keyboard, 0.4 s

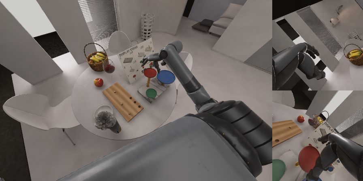R 108 465 524, 0 100 6, -81 -4 59, 96, tips 17 -21 117, 30 113 120, 6 116 120, -19 116 116. L -561 211 294, -17 79 59, 14 61 -78, 60, tips 17 -9 124, 27 -85 125, 6 -85 125, -16 -85 121. Base. Head -24 55. Camera 1449, 0 82 57, 100 0 0

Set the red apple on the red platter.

R> a1 L> a1 s1 B 0 0 5.6
